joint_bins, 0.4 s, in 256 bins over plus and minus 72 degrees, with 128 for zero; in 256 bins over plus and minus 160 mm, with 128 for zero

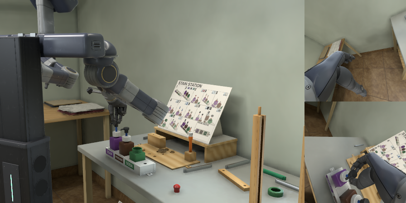R joints 23 55 -81 110 22 -97 65, 452 -30 182, 1 -5 -100, 100 9 0, 20, tips 15 26 124, 24 61 126, 6 62 125, -10 43 56, -22 42 51. L joints 3 80 61 78 -37 -102 -63, 543 458 328, 0 0 -100, -100 0 0, 96, tips 15 12 123, 21 -106 124, 4 -106 125, -13 -107 122, -28 -104 102. Torso joints 641. Base. Camera -936 -930 564, 88 44 -17, 45 -89 0

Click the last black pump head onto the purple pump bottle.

130 125 124 126 124 132 129 8 131 147 117 126 118 123 127 118 122 128 128 128 128 128 128 128 128 128 128 128 128 128 255 128 128 128 128 128 128 128 128 128 128 128 128 128 128 128 128 128 128 128
